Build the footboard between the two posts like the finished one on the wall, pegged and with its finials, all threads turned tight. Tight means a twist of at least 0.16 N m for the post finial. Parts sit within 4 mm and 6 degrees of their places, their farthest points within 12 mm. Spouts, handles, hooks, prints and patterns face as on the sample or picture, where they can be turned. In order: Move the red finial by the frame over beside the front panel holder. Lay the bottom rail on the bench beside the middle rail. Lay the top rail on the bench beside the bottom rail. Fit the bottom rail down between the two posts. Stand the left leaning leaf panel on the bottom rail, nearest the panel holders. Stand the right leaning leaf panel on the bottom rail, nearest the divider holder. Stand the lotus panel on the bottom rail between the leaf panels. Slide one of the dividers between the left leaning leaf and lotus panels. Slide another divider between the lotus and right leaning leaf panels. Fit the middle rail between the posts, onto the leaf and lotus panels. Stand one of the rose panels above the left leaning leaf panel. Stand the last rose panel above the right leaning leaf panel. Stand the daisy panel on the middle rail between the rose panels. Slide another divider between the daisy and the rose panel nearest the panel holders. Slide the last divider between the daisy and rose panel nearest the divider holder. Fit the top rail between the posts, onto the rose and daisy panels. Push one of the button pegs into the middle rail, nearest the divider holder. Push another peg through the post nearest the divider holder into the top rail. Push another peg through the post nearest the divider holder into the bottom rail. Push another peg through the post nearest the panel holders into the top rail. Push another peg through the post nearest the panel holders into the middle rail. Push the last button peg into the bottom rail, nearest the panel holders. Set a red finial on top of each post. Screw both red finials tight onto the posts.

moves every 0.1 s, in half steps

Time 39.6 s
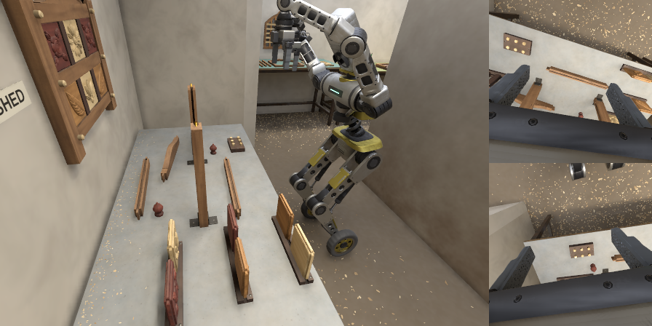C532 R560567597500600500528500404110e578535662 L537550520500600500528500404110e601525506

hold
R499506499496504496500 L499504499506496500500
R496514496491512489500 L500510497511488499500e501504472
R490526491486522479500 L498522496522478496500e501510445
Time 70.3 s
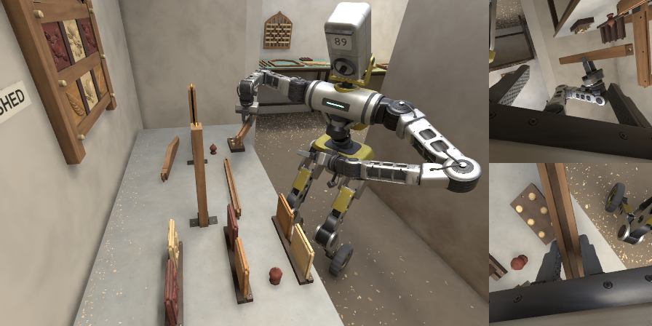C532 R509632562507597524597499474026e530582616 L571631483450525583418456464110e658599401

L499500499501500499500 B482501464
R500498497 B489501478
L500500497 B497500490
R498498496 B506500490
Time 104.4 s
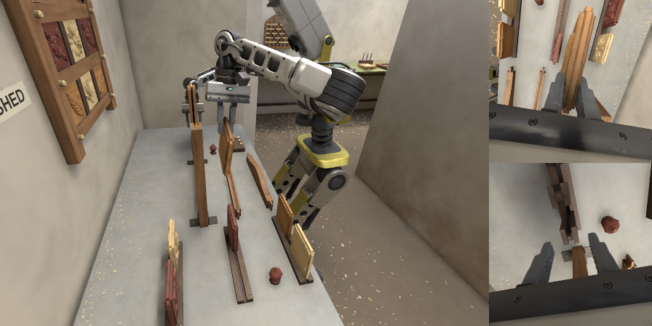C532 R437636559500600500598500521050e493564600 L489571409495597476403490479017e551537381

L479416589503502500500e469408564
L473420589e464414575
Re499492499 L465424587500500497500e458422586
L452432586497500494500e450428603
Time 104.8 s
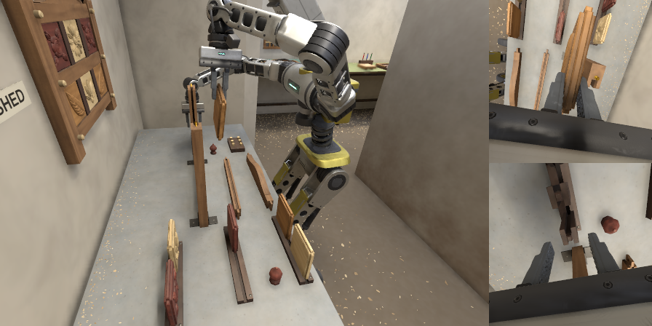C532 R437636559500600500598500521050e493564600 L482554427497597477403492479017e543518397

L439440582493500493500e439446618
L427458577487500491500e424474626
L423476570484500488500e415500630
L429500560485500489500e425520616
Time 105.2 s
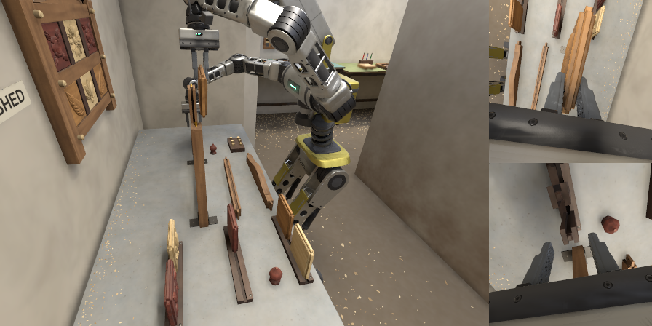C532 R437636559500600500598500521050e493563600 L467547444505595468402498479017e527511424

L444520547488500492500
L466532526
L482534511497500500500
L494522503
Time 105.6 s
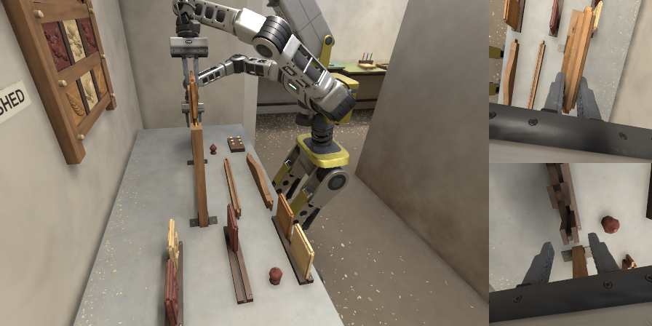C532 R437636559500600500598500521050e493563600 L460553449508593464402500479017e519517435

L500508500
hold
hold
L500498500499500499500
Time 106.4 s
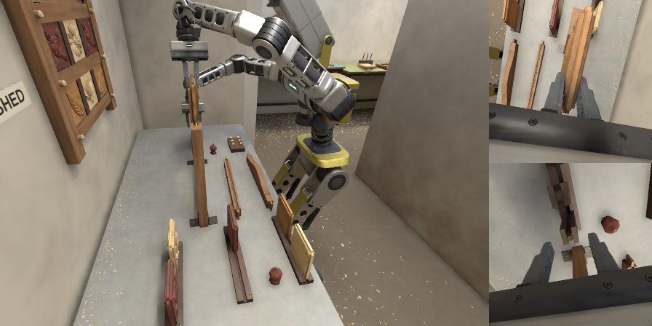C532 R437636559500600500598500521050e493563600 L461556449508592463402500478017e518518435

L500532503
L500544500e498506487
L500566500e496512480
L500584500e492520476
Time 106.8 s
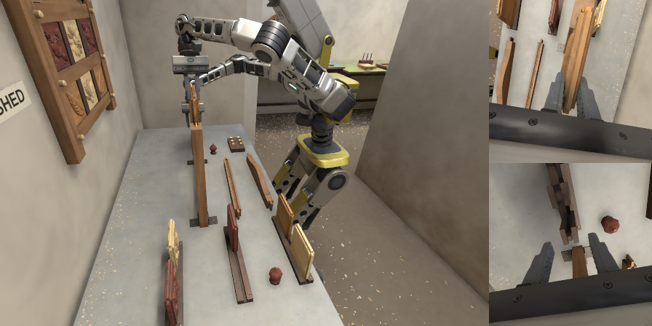C532 R437636559500600500598500521050e493563600 L461565449508592462402500478017e517519432

L500596500e488528478
L501600501e485530481
L501600501e482534484
L500600500e480536490
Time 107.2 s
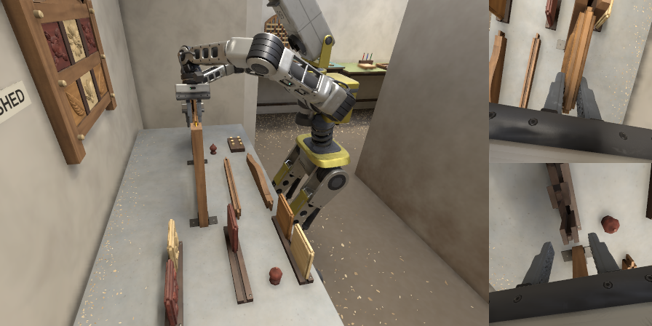C532 R437636559500600500598500521050e493563600 L461589449508592462402500478017e514526428

L500602500e481540494
L500600500e480542498
L499600501e479546500
L499600501e479546502
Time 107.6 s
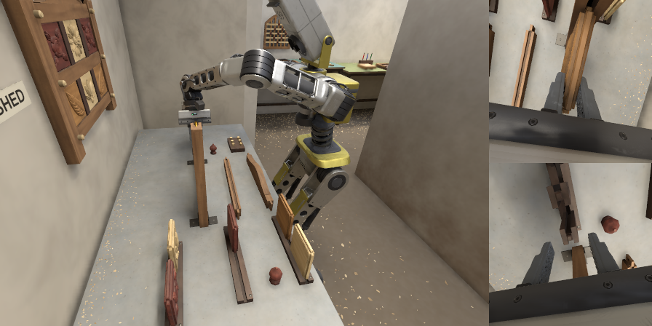C532 R437636559500600500598500521050e493563600 L461611449508592463402500478017e510535427

L501600501e479556500
L501590501e483564492
L500572500e487552496
L499550499e493532502
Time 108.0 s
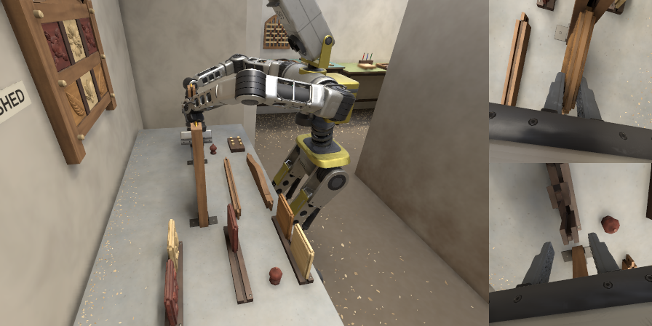C532 R437636559500600500598500521050e493563600 L461629449508592463402500478017e506547426

L501532499e494520503
L501522499e497514500
L503516494e499506499
L501510493
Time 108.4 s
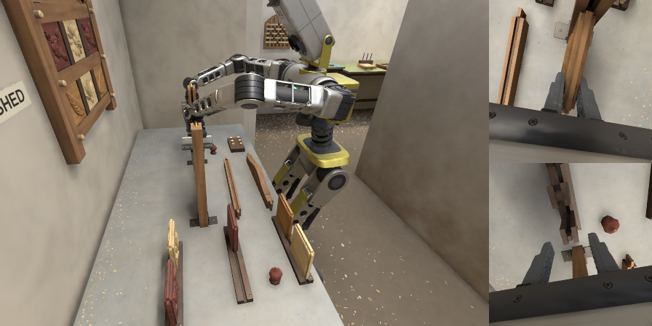C532 R437636559500600500598500521050e493563600 L461633449508593463402500478017e505550427

L501508493
hold
hold
L501504496
L500502497497500500528
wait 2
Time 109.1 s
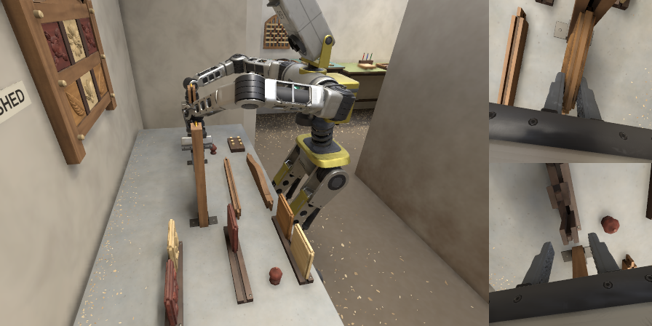C532 R437636559500600500598500521050e493563600 L461633449508593464402500479017e505550426

hold
hold
hold
L501496501
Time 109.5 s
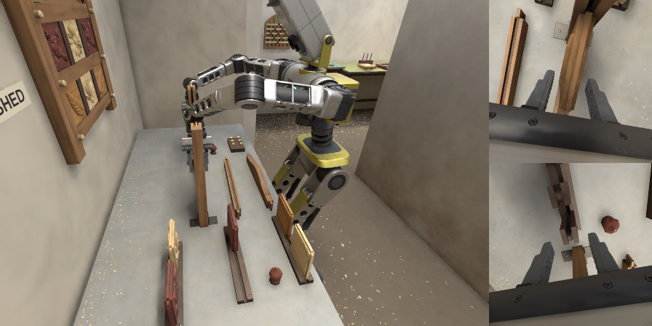C532 R437636559500600500598500521050e493563600 L461634448508593463402500479045e505550426

L501482501
L500464500500500500509
L500444500
L503430503501500499500
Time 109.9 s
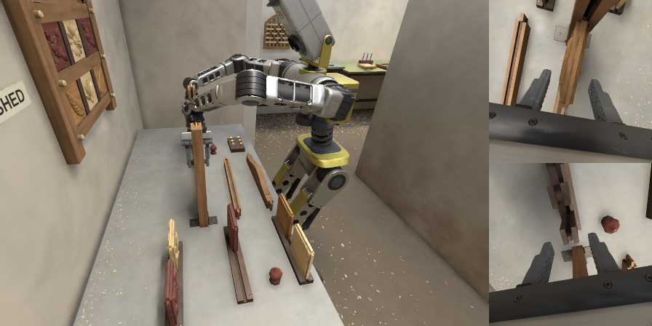C532 R437636559500600500598500521050e493563600 L461627448508593463402500479054e506547425

L522430512504502498500e518454486
L542438522510506498500e526450475
L561454525517508499500e532458459
L570470520524508497500e538472440
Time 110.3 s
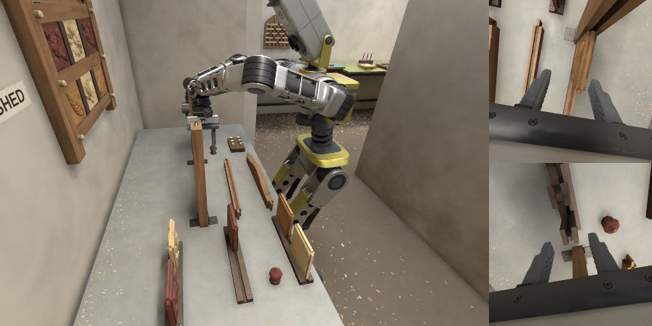C532 R437636559500600500598500521050e493563600 L469614452507595469402502482054e511537419

L584490500534506498500e556490405
L594504477545504498500e580506376
L597516455551502497500
L593522444550500499500
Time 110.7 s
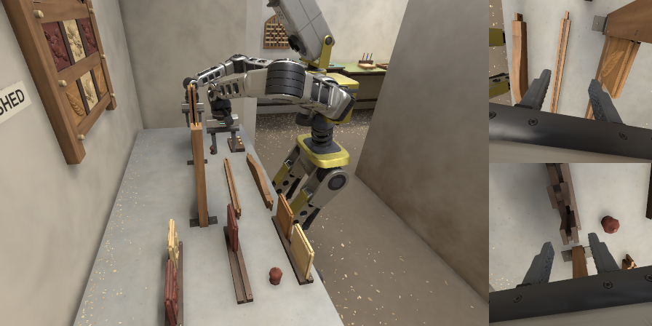C532 R437636559500600500598500521050e493563600 L488613448507600499401507487054e527538395

L589528437544498499500
L587532436535496500500
L586534435526496502500
L586534432519494503500
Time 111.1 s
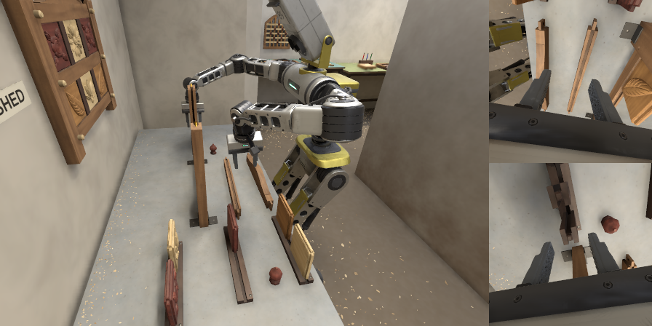C532 R437636559500600500598500521050e493563600 L507620435506596526401509488054e557552375

L586536432513494506500
L586538432507494507500
L586540432503492506500
L584540431500492506500
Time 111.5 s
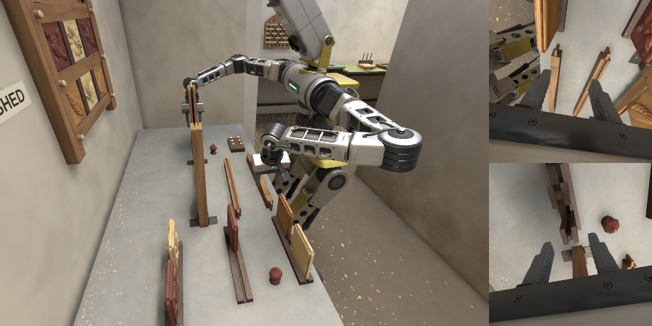C532 R437636559500600500598500521050e493563600 L525628421499594533401505484054e591567373

L577538435500494506500
L568534446500494506500
L550528459499494504500
L531522472
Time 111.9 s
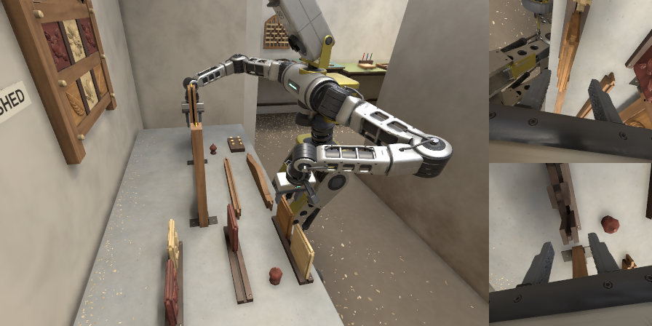C532 R437636559500600500598500521050e493563600 L539635409494594533402501479054e614574383

L513512485
L504504496500500500500
hold
hold
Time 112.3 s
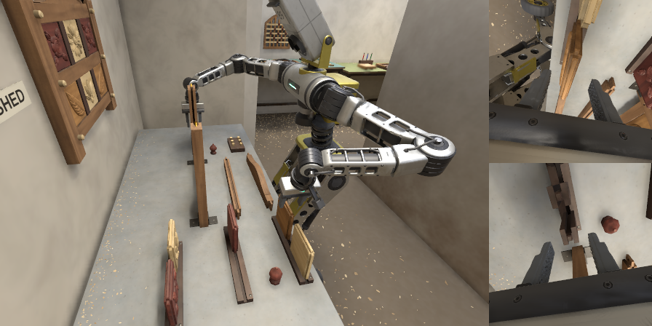C532 R437636559500600500598500521050e493563600 L541636407493594533402500479054e616574385

L499514501
L500530503
L500544503
L500552503501500501500e480484487
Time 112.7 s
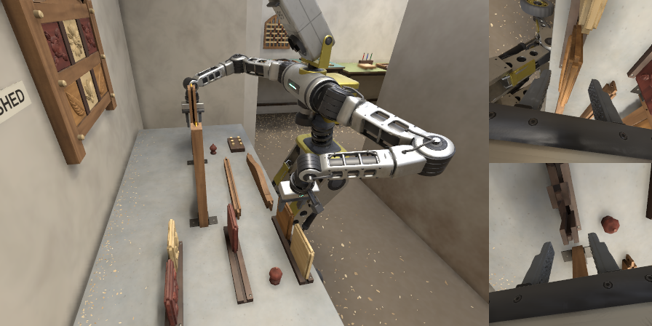C532 R437636559500600500598500521050e493563600 L541642408493594533402500479054e615574384

L499546501e478482486
L500532500e481484488
L500516500e487492494
L500506500e496500499
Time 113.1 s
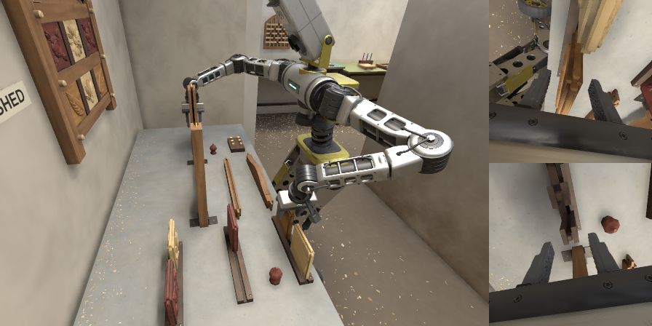C532 R437636559500600500598500521050e493563600 L541649408493594534402500479054e611570381

hold
hold
hold
L500498500500500500460
L500500500500500500460
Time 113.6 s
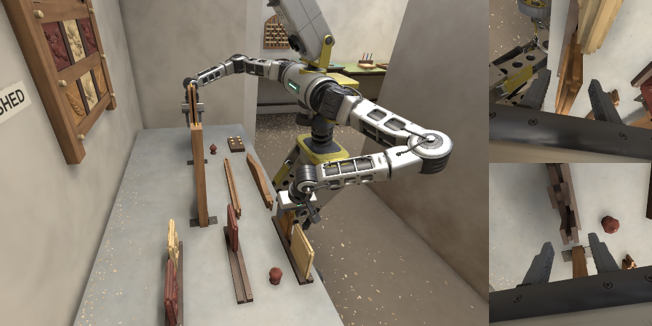C532 R437636559500600500598500521050e493563600 L541649408493594534402500479049e611570381

L500500500500500500460
L500500500500502500482
hold
hold
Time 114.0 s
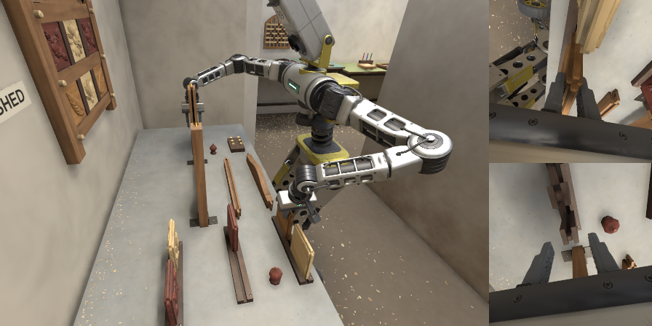C532 R437636559500600500598500521050e493563600 L541649408493594534402500480017e611570381

hold
hold
L500484500
L499468501
L493462507
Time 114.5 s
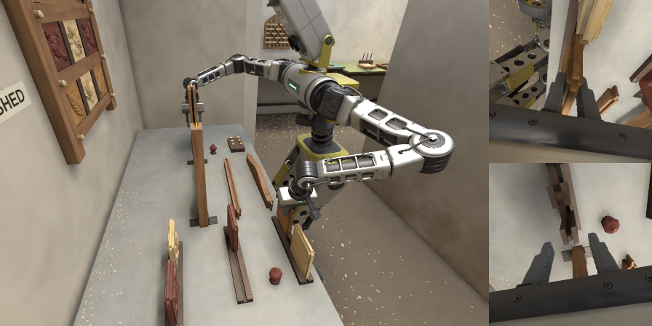C532 R437636559500600500598500521050e493563600 L541645408493594534402500480017e612570382

L485464514
L466454526500500497500
L448440539
L435428551500502497500
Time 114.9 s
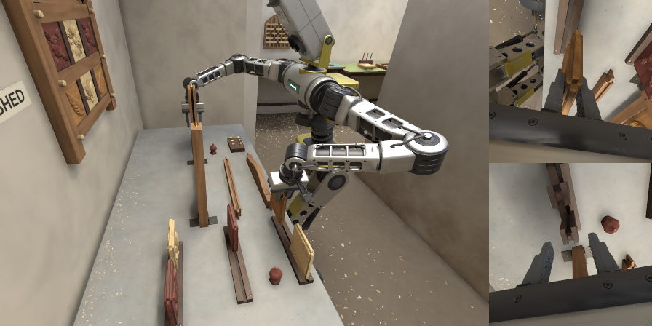C532 R437636559500600500598500521050e493563600 L533634415494594533402501480017e606569378

L429424557500502497500
L427422560500502497500
L425420562500502497500
L425420562500502497500
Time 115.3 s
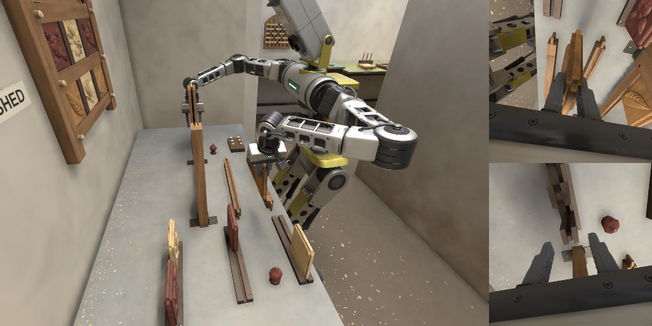C532 R437636559500600500598500521050e493563600 L517617428498595532402504482017e583563372

L427422560500502497500e383444505
L425422559500502497500
L425422559
L425424562500502497500
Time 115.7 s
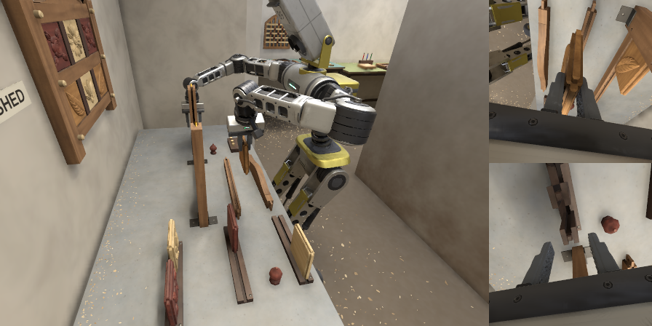C532 R437636559500600500598500521050e493563600 L501601440500595531402506483017e558551375

L427424563
L425424565500502500500e412444555
L427424566500502500500
L427426566
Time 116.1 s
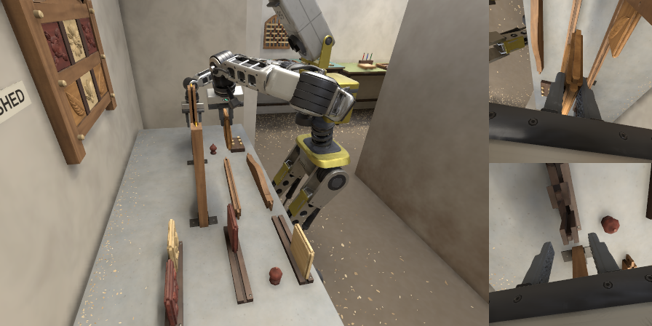C532 R437636559500600500598500521050e493563600 L485585454502595531402508484017e538539386

L428428567500500500500
L429430570500500500500
L427430574e437464591
L429434579e447464598
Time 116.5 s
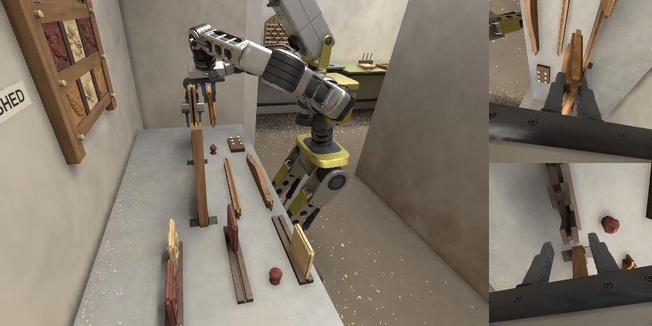C532 R437636559500600500598500521050e493563600 L470570470503595530402508484017e523532404

L432438584502498504500e453470603
L435446590502496507500e457480607
L438452595503494508500e465486611
L442458594505494510500e475492612
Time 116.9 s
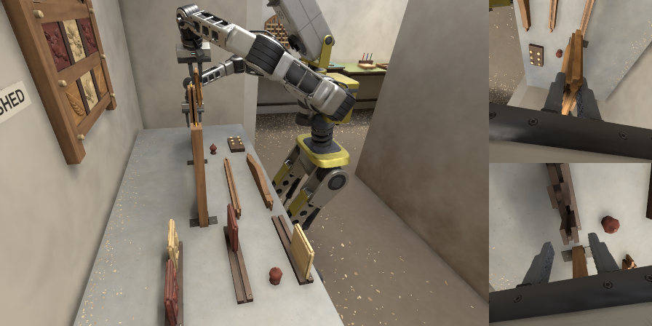C532 R437636559500600500598500521050e493563600 L456558490499595532402505482017e514527428

L450464585505494510500
L464474564503494508500
L475484542
L485492519
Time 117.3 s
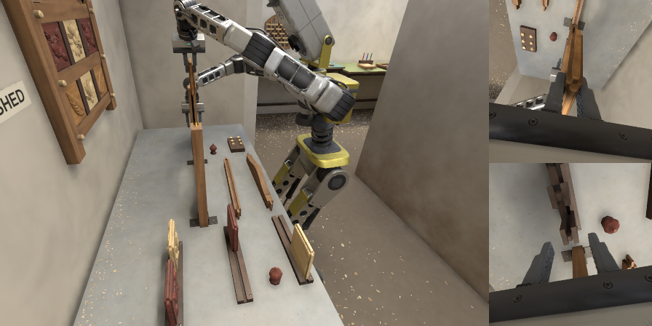C532 R437636559500600500598500521050e493563600 L449554502494594533402501479017e511527448

L493498505501500501500
hold
hold
L501510499
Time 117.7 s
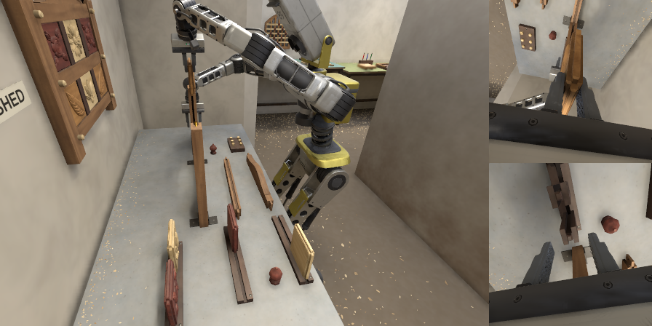C532 R437636559500600500598500521050e493563600 L449554502493594533402500479017e511527449

L500522497500498503500
L500530497
L500538497
L500560500e491516471
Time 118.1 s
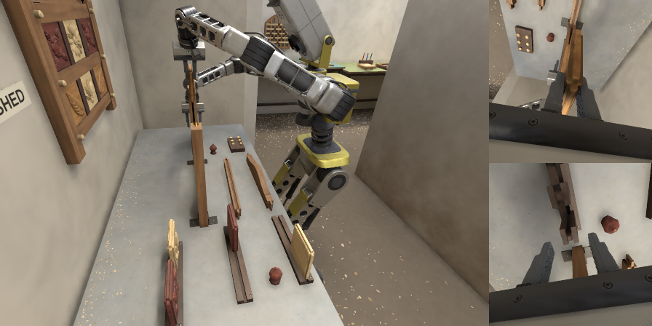C532 R437636559500600500598500521050e493563600 L449562502492594533402499478017e510529443

L497582500e491522468
L499594499e488530468
L499598499e487536470
L500600500e487538475
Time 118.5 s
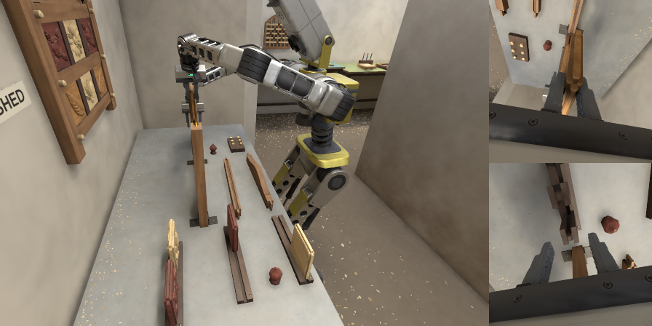C532 R437636559500600500598500521050e493563600 L449582502492594533402499478018e507535436

L500600500e488540481
L499600499e488542486
L500598500e488544489
L500600500e488544495
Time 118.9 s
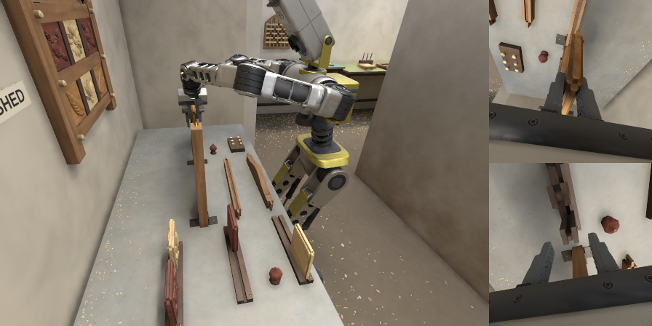C532 R437636559500600500598500521050e493563600 L449604502492594533402499478018e505544433

L500600500e490548496
L499598499e489552501
L499594499e492548503
L500578500e493538507
